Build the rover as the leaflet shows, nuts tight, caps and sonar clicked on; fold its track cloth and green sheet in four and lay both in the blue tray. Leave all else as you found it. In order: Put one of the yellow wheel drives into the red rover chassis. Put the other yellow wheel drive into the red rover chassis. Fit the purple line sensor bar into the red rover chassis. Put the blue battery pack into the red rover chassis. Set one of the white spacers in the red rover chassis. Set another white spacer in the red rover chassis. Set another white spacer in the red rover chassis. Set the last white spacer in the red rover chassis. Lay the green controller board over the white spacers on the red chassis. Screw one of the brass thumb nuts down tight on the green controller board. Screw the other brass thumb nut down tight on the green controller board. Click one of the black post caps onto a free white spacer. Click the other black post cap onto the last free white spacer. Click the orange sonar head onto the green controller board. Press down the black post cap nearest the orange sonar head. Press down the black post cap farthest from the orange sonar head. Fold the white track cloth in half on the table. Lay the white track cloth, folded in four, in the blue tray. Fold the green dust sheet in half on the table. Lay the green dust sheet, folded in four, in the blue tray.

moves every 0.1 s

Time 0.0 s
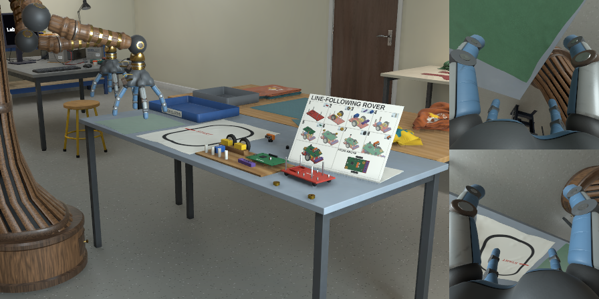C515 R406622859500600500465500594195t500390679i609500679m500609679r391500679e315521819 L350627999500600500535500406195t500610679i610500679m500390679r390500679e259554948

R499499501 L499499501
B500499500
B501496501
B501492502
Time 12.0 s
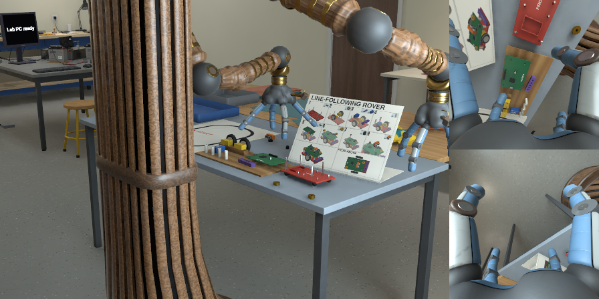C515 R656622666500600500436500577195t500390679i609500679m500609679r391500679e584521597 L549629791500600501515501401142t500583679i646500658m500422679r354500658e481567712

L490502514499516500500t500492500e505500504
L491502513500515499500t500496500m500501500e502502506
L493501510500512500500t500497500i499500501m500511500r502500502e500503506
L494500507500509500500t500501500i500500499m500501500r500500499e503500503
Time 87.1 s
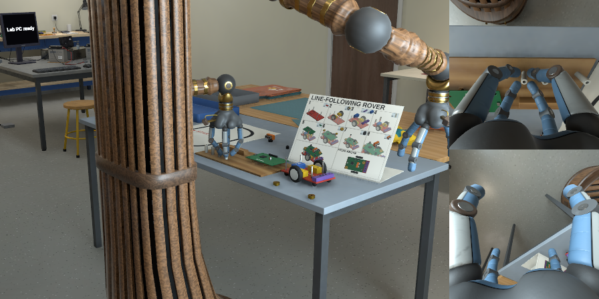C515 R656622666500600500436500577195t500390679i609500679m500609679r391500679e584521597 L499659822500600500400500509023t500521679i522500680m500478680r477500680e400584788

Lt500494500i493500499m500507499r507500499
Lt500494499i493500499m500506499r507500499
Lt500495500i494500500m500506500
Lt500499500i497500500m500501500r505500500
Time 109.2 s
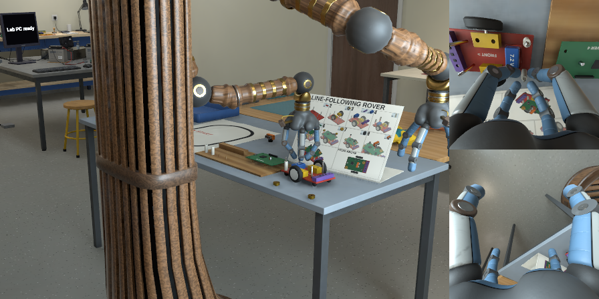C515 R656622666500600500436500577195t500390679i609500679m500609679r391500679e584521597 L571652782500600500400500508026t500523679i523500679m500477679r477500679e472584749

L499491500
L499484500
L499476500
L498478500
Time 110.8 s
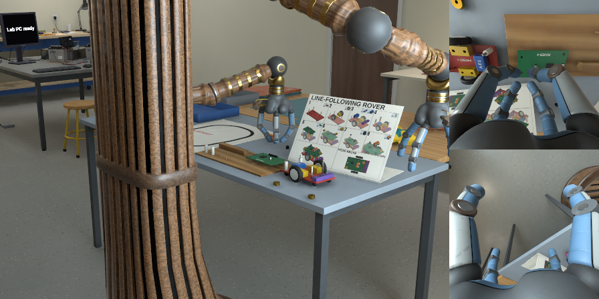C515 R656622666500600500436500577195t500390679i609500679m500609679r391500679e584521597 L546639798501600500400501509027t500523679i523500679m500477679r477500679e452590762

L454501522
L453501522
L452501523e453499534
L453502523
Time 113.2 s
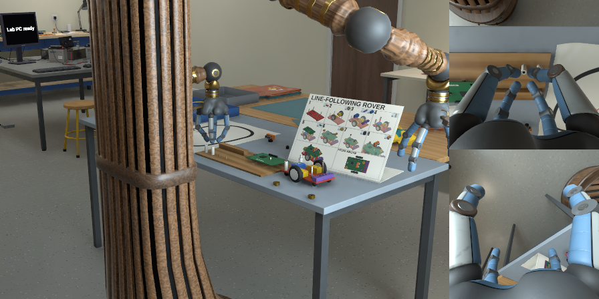C515 R656622666500600500436500577195t500390679i609500679m500609679r391500679e584521597 L485649840500600500400500509027t500523679i523500679m500477679r477500679e392580792

L498503499
L498506499
L499510500
L499513500
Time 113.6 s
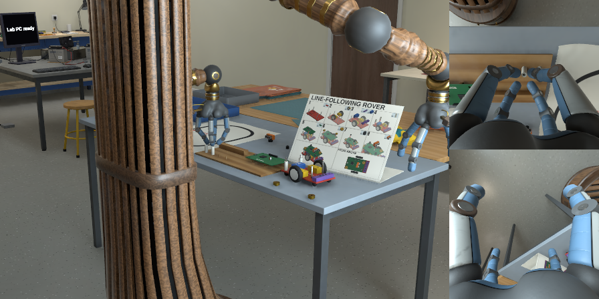C515 R656622666500600500436500577195t500390679i609500679m500609679r391500679e584521597 L485653839500600500400500509027t500523679i523500679m500477679r477500679e392580792

L498515499501499500500
L498514500
L498511500
L498507500500500499500
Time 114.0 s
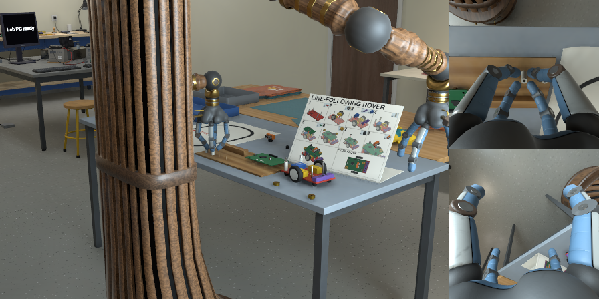C515 R656622666500600500436500577195t500390679i609500679m500609679r391500679e584521597 L485658839500600500400500509027t500523679i523500679m500477679r477500679e392580791

L498504500
hold
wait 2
Lt500496500i495500500m500505500r505500500
hold
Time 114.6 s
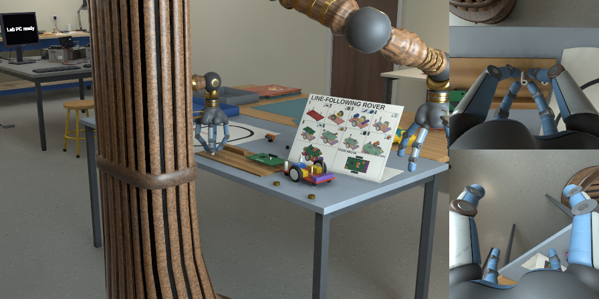C515 R656622666500600500436500577195t500390679i609500679m500609679r391500679e584521597 L485659839500600500400500509025t500522679i522500679m500477679r478500679e392580791

Lt500496500i495500500m500505500r505500500
Lt500496500i495500500m500506500r506500500
Lt500496500i495500500m500506500r505500500
Lt500496501i495500500m500506500r506500500
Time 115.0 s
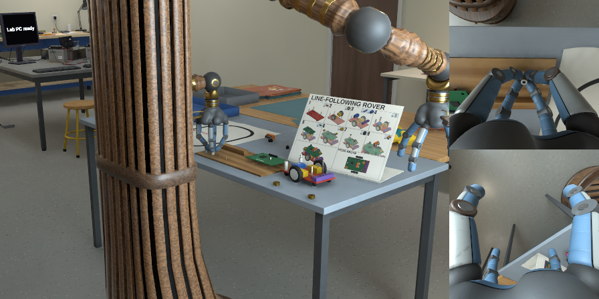C515 R656622666500600500436500577195t500390679i609500679m500609679r391500679e584521597 L485659839500600500400500509013t500517679i516500679m500484680r484500679e392580791

Lt500495500i499500499r501500499
Lt500498498i495500497m500506497r506500497
Lt500494495i488500493m500512492r512500493
Lt500490493i482500490m500519488r518500489
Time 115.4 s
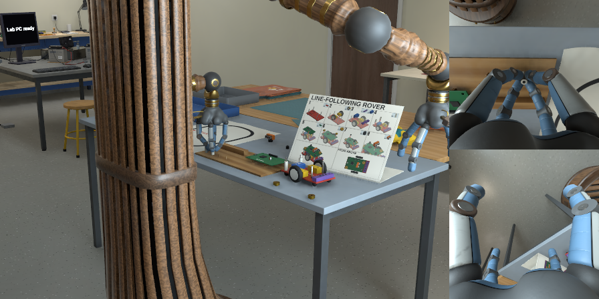C515 R656622666500600500436500577195t500390679i609500679m500609679r391500679e584521597 L485659839500600500400500509010t500515679i515500679m500486679r486500679e392580791

Lt500488493i482500490r518500489
hold
hold
L499488500
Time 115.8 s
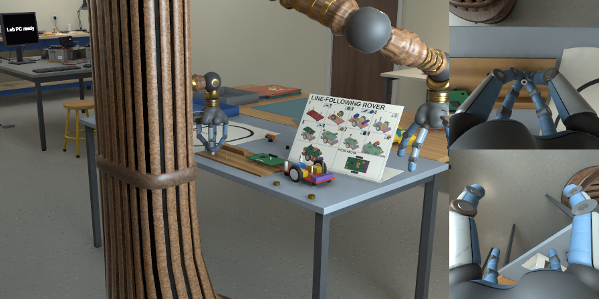C515 R656622666500600500436500577195t500390679i609500679m500609679r391500679e584521597 L485659839500600500400500509008t500514678i514501679m501487679r487499678e392580791

L499476499m498517490
L501469497
L506467494i482498490r516502491e506501504
L519469483e516505503
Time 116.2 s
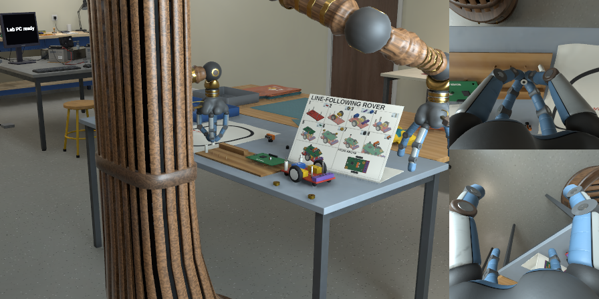C515 R656622666500600500436500577195t500390679i609500679m500609679r391500679e584521597 L486646838501600501400501509007t500514678i514501679m502487679r487499678e392580792

L531475473e527510499
L537483469e533513496
L538490468i482497489m497517490r516503490e535513493
L536495469e534511491
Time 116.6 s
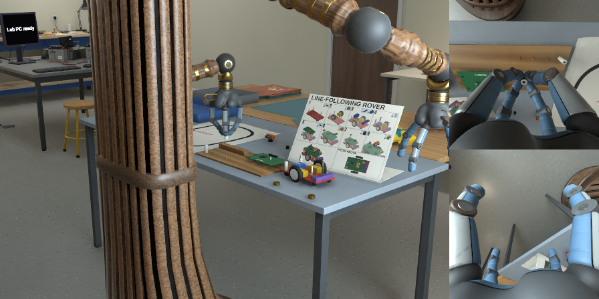C515 R656622666500600500436500577195t500390679i609500679m500609679r391500679e584521598 L502638825500600501400500508007t500514678i514501679m501487679r487500678e404585790

L534497471e534510489
L534498471e535510486
L535498471e536509484
L535498471
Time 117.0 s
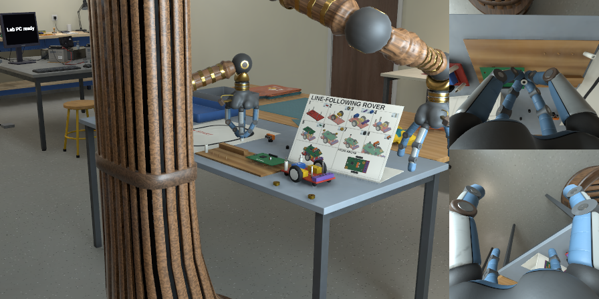C515 R656622666500600500436500577195t500390679i609500679m500609679r391500679e584521597 L518637812500600500400500508007t500514678i514501679m501487679r487500678e419589784

L536498471
L537499470
L536499470
L536498470
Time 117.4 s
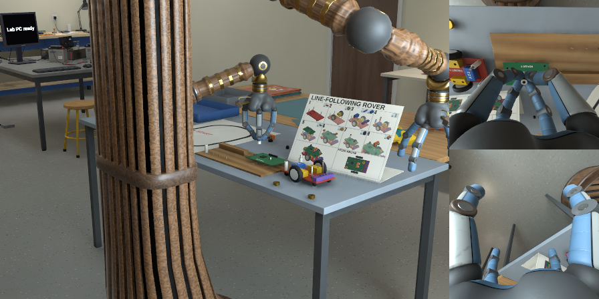C515 R656622666500600500436500577195t500390679i609500679m500609679r391500679e584521597 L534637798500600500400500508007t500514678i514501679m501487679r487500678e436591773

L537498471i482496490m496517490r516503491
L537498471
L537498470
L536499470e537492468
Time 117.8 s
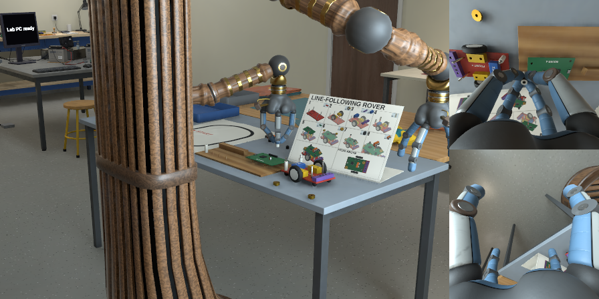C515 R656622666500600500436500577195t500390679i609500679m500609679r391500679e584521597 L551637785500600500400500509008t500514678i514500679m500487679r487500679e453590760

L536499470
L536498470
L536498472
L535499471
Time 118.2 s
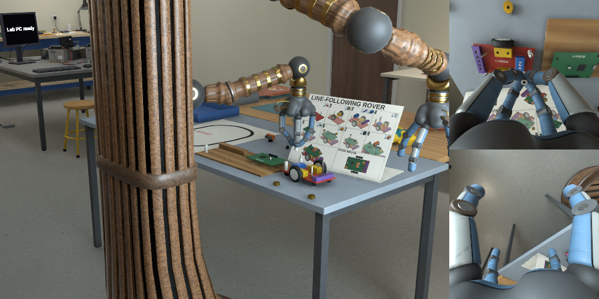C515 R656622666500600500436500577195t500390679i609500679m500609679r391500679e584521597 L568637772500600500400500509008t500514678i514500679m500487679r486501679e468585747

L534499471
L534499470
L532500472e530482481
L525503478
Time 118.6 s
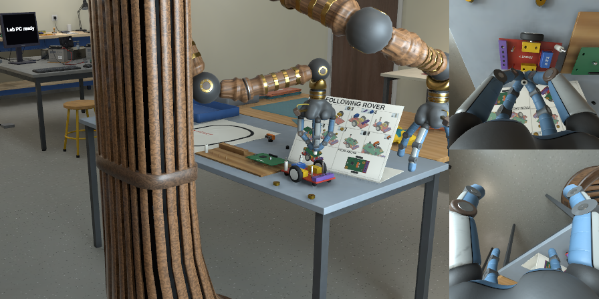C515 R656622666500600500436500577195t500390679i609500679m500609679r391500679e584521597 L584637759499600500400499508008t500514678i514500679m500487679r486501679e482578739

L517506483
L507505492
L500501498
hold
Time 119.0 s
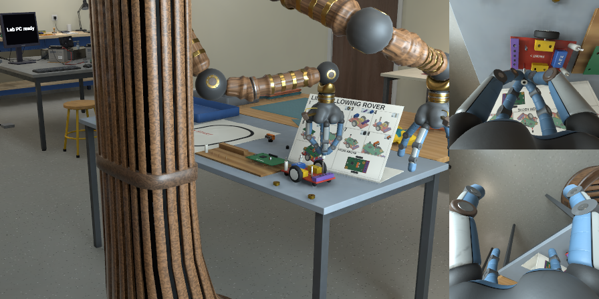C515 R656622666500600500436500577195t500390679i609500679m500609679r391500679e584521597 L589639754500600501400500509008t500514678i514500679m500487679r486501679e485575737

hold
hold
hold
hold
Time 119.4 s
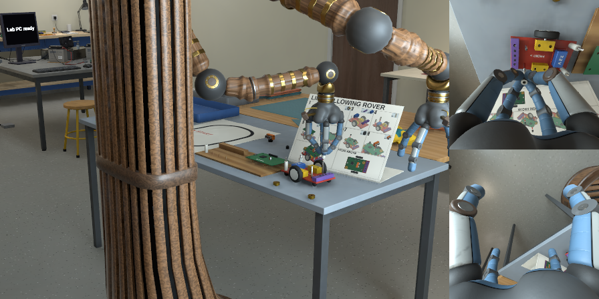C515 R656622666500600500436500577195t500390679i609500679m500609679r391500679e584521597 L589639754500600501400500509008t500514678i514500679m500487679r486501679e485575737

hold
hold
L499502501
L499504501
L499505501
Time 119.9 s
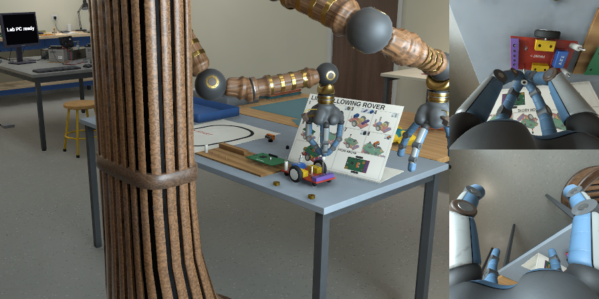C515 R656622666500600500436500577195t500390679i609500679m500609679r391500679e584521597 L589640754500600500400500509008t500514678i514500679m500487679r486501679e485575737

L498505501i483498489m498516490r517502489
L498504501
L499504501
hold
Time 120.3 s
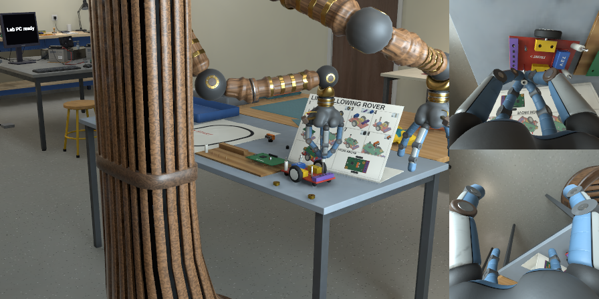C515 R656622666500600500436500577195t500390679i609500679m500609679r391500679e584521597 L589643755500600500400500509008t500514678i514500678m500487679r486501678e485575738

hold
L498499500
hold
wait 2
L499500499
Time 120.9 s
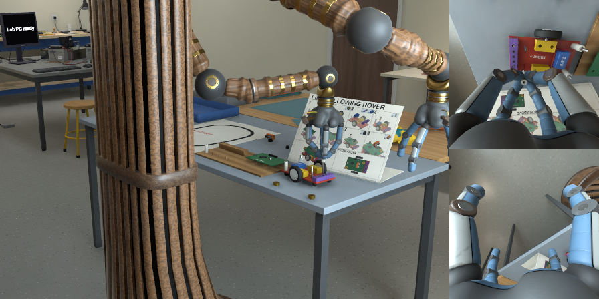C515 R656622666500600500436500577195t500390679i609500679m500609679r391500679e584521597 L589643755500600500400500509008t500514678i514500678m500487679r486501678e485576738

L499501499
L498501500
L498501500
L498501500
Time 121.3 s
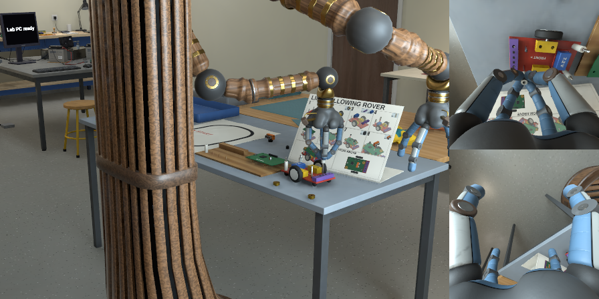C515 R656622666500600500436500577195t500390679i609500679m500609679r391500679e584521597 L589644754500600500400500509008t500514678i514500678m500487679r486501678e485576738

hold
hold
hold
L499503500
L499507500
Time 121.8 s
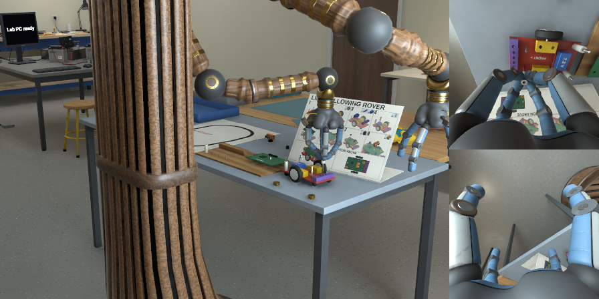C515 R656622666500600500436500577195t500390679i609500679m500609679r391500679e584521597 L589645754500600500400500509008t500514678i514500678m500487679r486501678e485576738

L499507500
L498507500
L498507500
L498507501
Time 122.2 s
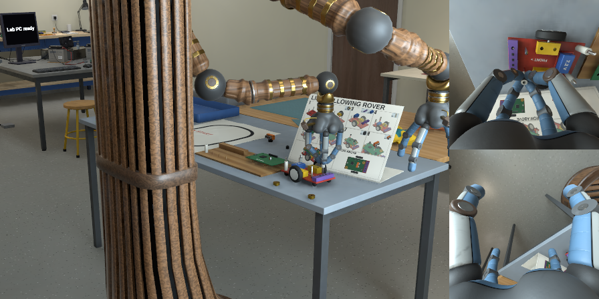C515 R656622666500600500436500577195t500390679i609500679m500609679r391500679e584521597 L589648754500600500400500509008t500514678i514500678m500487679r486501678e485576739

L499507500
L499507500
L499507500
L498506500
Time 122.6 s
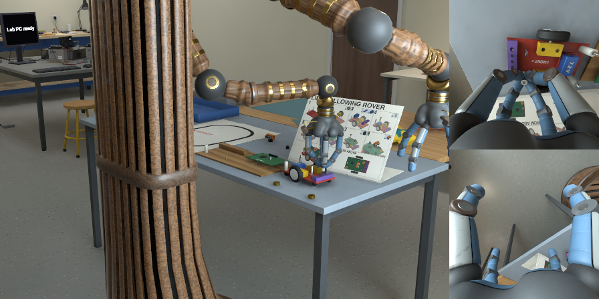C515 R656622666500600500436500577195t500390679i609500679m500609679r391500679e584521597 L589652754500600500400500509008t500514678i514500678m500487679r486501678e485576739

L498503500
hold
hold
Lt500491495i487499493m499512493r513501493
Lt500497499i496500498m500504498r504500498
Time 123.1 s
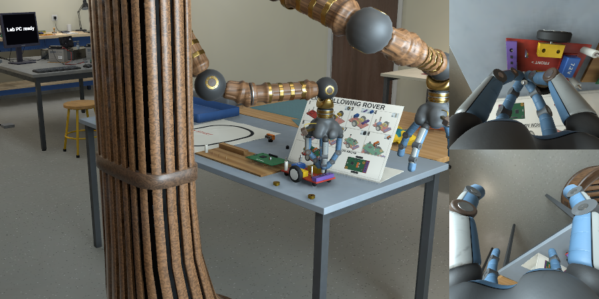C515 R656622666500600500436500577195t500390679i609500679m500609679r391500679e584521597 L589653754500600500400500509008t500514678i514500678m500487679r486500678e485576739

L499498500t500501500i501500500m500499500r499500500
Lt500501500
L499498500t500502499i501500499m499499499r498501499
L498497500t500502499i502500499m499498499r498500499
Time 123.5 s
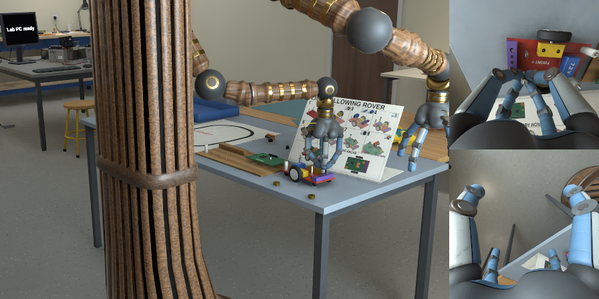C515 R656622666500600500436500577195t500390679i609500679m500609679r391500679e584521597 L589653754500600500400500509012t500516679i516500679m500485679r485500679e485576739

L498493500t500506500i506500500m500493500r493500500
L499488500t500506500i507500500m500492500r493500500
L499479500t500504501e505496494
L499475500i503500501r497500501
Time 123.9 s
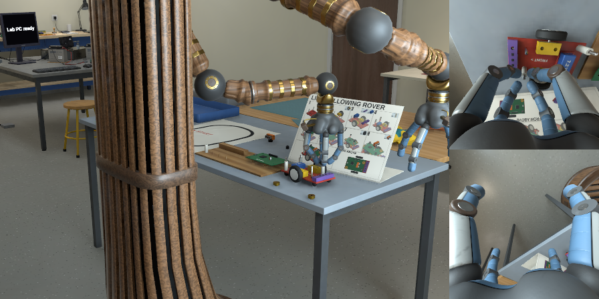C515 R656622666500600500436500577195t500390679i609500679m500609679r391500679e584521597 L589647754501600500400501509025t500523678i522500678m500478678r478500678e485576738

L498483500
hold
hold
hold
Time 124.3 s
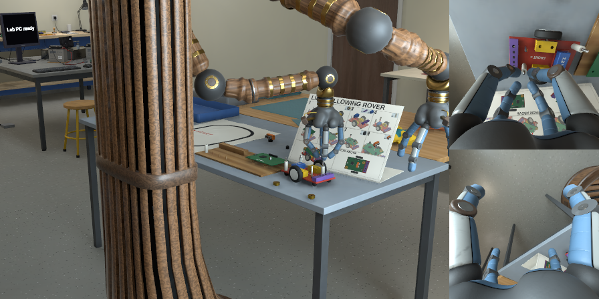C515 R656622666500600500436500577195t500390679i609500679m500609679r391500679e584521597 L589643754501600500400501509026t500523679i524500679m500477678r476500679e485576738

L491494506
L481490513
L470491521
L462494527499500501500
